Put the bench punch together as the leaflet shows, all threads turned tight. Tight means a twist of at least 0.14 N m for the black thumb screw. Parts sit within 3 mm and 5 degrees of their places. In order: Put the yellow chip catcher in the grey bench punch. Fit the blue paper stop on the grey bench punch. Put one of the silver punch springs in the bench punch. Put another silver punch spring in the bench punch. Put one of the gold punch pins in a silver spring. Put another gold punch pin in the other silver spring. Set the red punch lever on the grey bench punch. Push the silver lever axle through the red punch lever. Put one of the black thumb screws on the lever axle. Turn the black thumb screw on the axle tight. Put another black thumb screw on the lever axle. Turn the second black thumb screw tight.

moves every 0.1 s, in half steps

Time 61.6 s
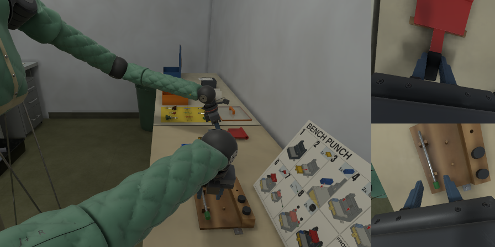C524 R521620390499593535600501500043e439555275 L548636533537593503508500400026e410565575

R499504458505484497500
R496502479502492499500
hold
hold
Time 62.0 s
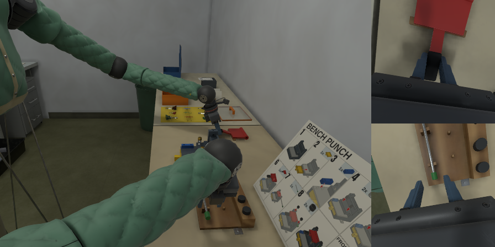C524 R520621385497593537600500508043e436555272 L548636533537593503508500400026e410565575

R499498498
hold
hold
L497468499
L495440496
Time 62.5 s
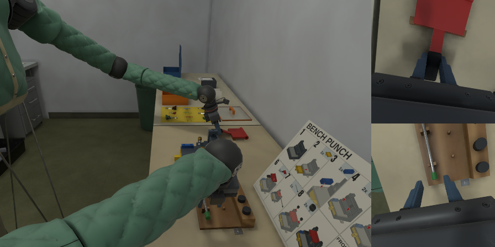C524 R521621385497593537600500508043e436555272 L548635533536593503508500400026e410564575

L492412488499500498500
R496496498 L484402475
L478392467498500497500
L473390458
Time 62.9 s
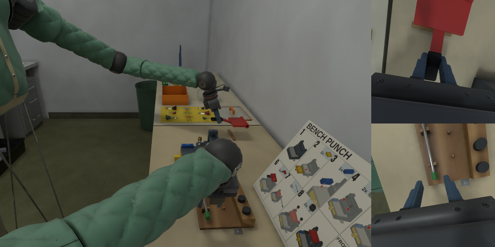C524 R520621385497593537600500508043e436555272 L545616529537593503508500400026e409558580

L463410443497500499500
L453430428497500499500
L444460412496500498500
L437482405496500498500e503514491
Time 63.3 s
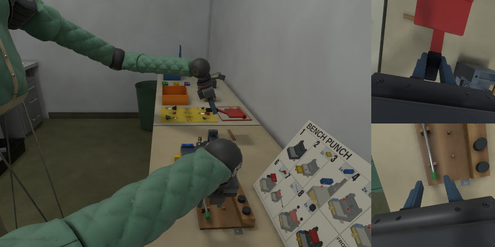C524 R521621385497593537600500508043e436555272 L536602515537593501508498400026e408556582

L433496403
L435496401497500499500
L436496403
L436494403496500498500
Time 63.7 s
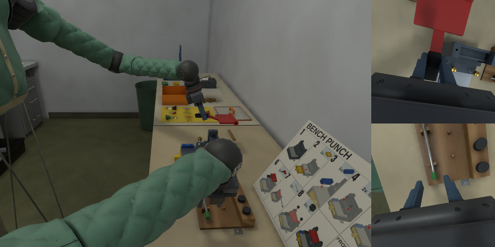C524 R520621385497593537600500508043e436555272 L523602496536593500509496400026e408560580

L432496401
L436496406
L438496409499502498500
L446498418497502499500
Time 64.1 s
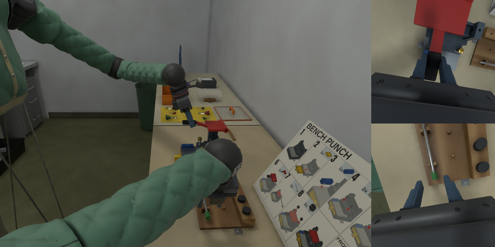C524 R520621385497593537600500508043e436555272 L509602476537593498509495401026e409566574

L456502433
L468504452
L483502478499500498500
L491500489
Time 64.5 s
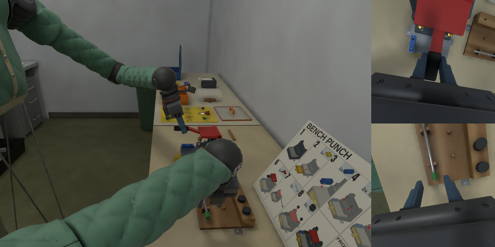C524 R521621385497593537600500508043e436555272 L502604466536593497508493401026e410571570

hold
L497496499501500497500
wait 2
L499494498501500497500
L499498498
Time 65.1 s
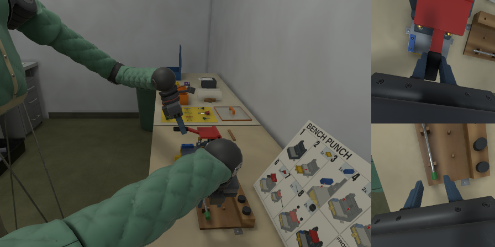C524 R520621385497593537600500508043e436555272 L502604466537593497508493401026e410571570

L499502498
L499504498
L499502498
L497502499
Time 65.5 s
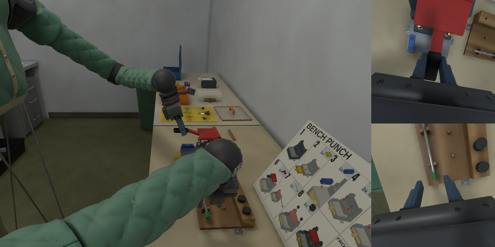C524 R521621385497593537600500508043e436555272 L502605466537593497508493401026e410572570

L498504501
L499502503
L498498504501500497500
L497500502505500497500
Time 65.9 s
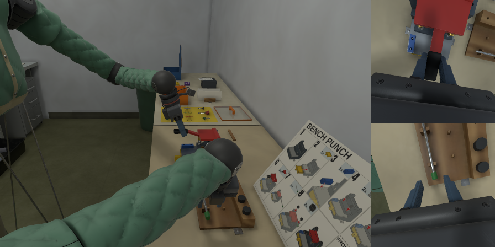C524 R521621385497593537600500508043e436555272 L502607467537593497508493401026e409572570

L497504499511500498500
L499506498509500499500
L501504497507500500500
L498506497
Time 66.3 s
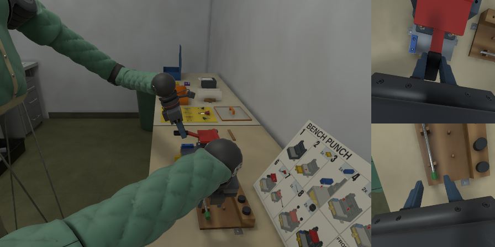C524 R521621385497593537600500508043e436555272 L502609467537593502508499400026e411573568

L498506497
L496506498501500497500
L497506499
L497506499
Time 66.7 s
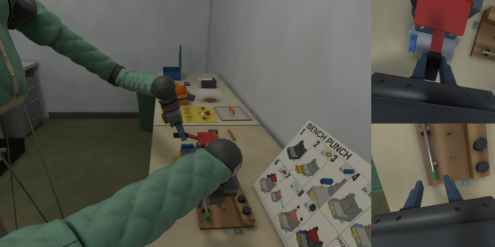C524 R520621385497593537600500508043e436555272 L502611466537593503508500400026e410574568

L499506498
L499506498
L499506498500500500518
L499504498
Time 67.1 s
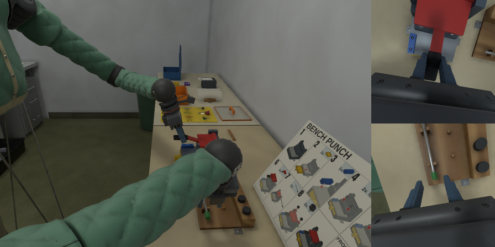C524 R521621385497593537600500508043e436555272 L502613466536593503508500400027e410574567

hold
L497498499
hold
hold
hold
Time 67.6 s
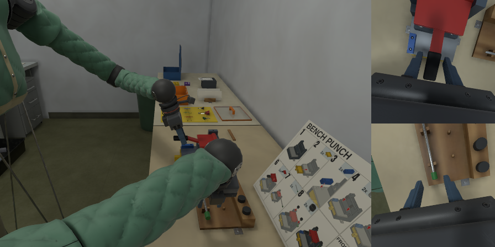C524 R520621385497593537600500508043e436555272 L502614466537593503508500400044e410574567

R498522504502498499493 L488472500
R498544508502498499490 L478448507500498500500
R498552508500500500500 L475442538500494500500
R500544507 L476454573500490500500
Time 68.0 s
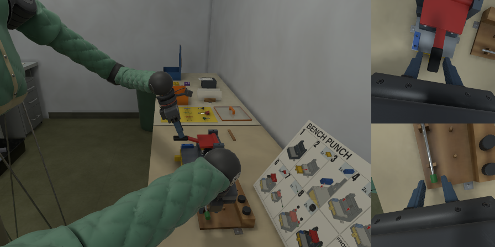C524 R521628386497593538600500509033e436558275 L499606470537593504510500401044e408571571

R497538507 L477470596500486500500e457448562
R496532505 L476482605501484502500
R498516501 L477486611499484503500
R499502498500500500466 L477486606499486503500
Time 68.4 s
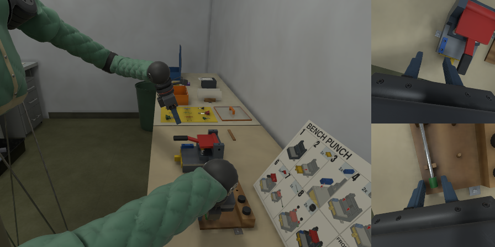C524 R520635387497593537600500508033e436561277 L495602491535593507521500402044e397559585

L477486606501486502500
L477486606500484500500
R499498498 L477486604500484500500
L475484607501484502500
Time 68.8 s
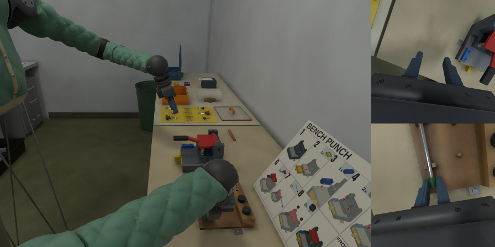C524 R520635387497593537600500508015e436561277 L491599514534594511531500405044e383542598

R499498498 L477486599501486502500
L478488591501488502500
L484490570500490500500
L488492551500492500500
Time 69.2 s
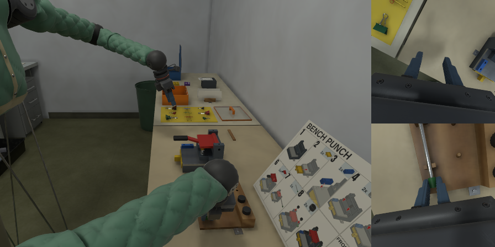C524 R521635387497593537600500508015e436561277 L487597533532594514540500408044e374525605

L493492526
hold
hold
hold
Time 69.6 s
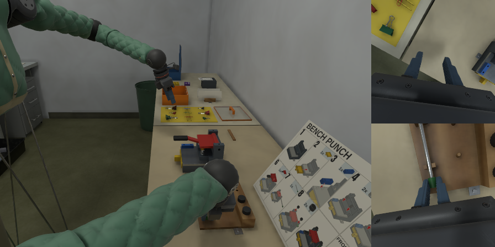C524 R521635387496593537600500509015e436561277 L486597536531594514541500409044e372522606

R499472498
R502448503
R521436525 L497496499
R537444550
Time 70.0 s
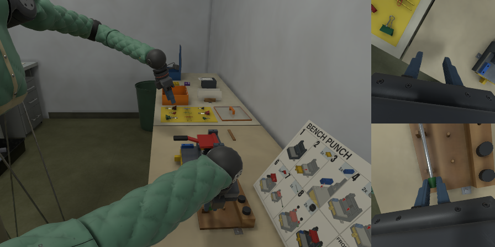C524 R523626391497593537600500508015e438558277 L486597536531594514541500409044e372522606

R555450569
R560458573
R556462574
R546468566
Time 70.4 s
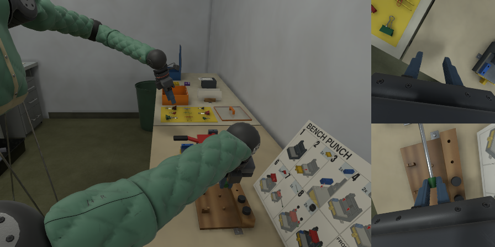C524 R536618406496593537600501509015e450556291 L487597536531594514541500409044e372522606

R526478555 L495494496500500500500
R510486544
R498494523
hold
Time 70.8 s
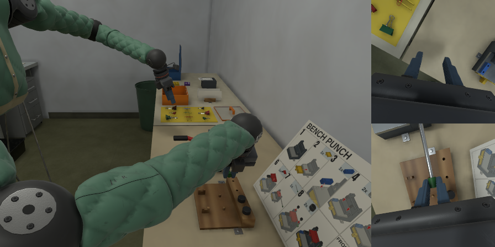C524 R539616413497593537600500508015e455555299 L486597536531594514541500409044e372521606

R499496498
hold
hold
R497496502
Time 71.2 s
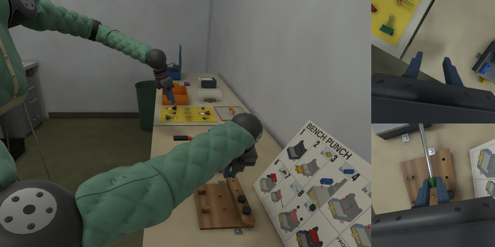C524 R539616414496593537600500508015e455555300 L486597536531594514541500409044e372521606

R497496507
R497496509
R498496511
R498496511
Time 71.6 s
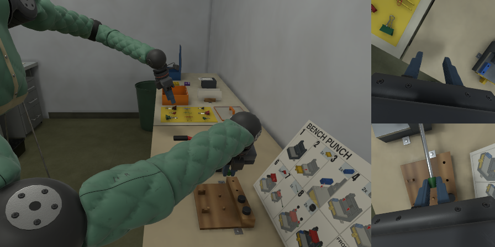C524 R539616416496593537600500508015e455555301 L486597536531594514541500409044e372521606

R497496509
R497496509
R497496509
R497496509
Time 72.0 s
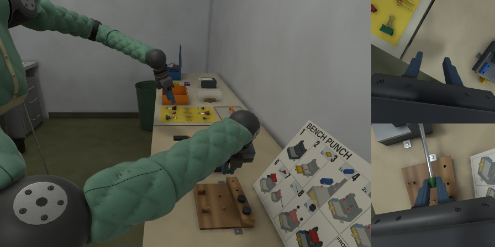C524 R538616418496593537600500508015e456556303 L486597536531594514541500409044e372521606

R497496509
R497496509
R497496509
R497496509
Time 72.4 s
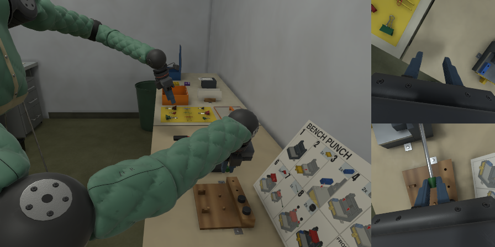C524 R538616421497593537600500508015e457556304 L486597536531594514541500409044e372521606

R497496509
hold
R498496501
hold
hold
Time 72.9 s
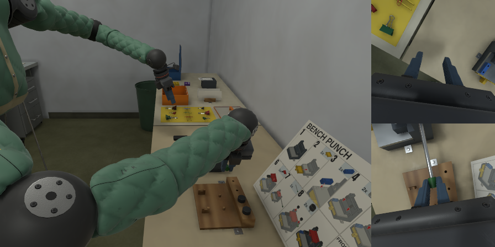C524 R538616422497593537600500508015e457556305 L486597536531594514541500409044e372521606

R496496519
R494496542
R492496558
R492496558
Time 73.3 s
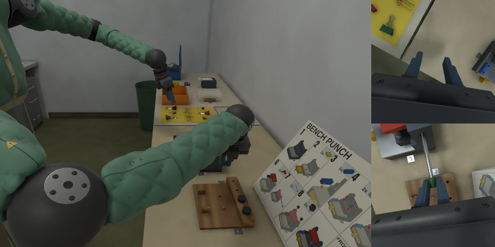C524 R537616431496593537600500509015e459556311 L486597536531594514541500409044e372521606

R491496556
R491496556
R493498548
R493496543
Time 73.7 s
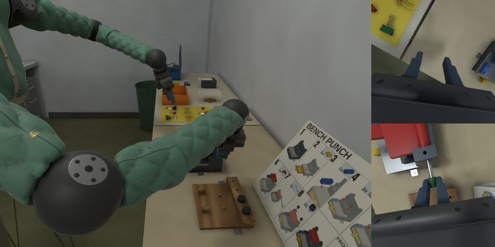C524 R537616442496593537600500508015e462557319 L486597536531594514541500409044e372522606

R493496533
R495496525
R496496519
R496496519
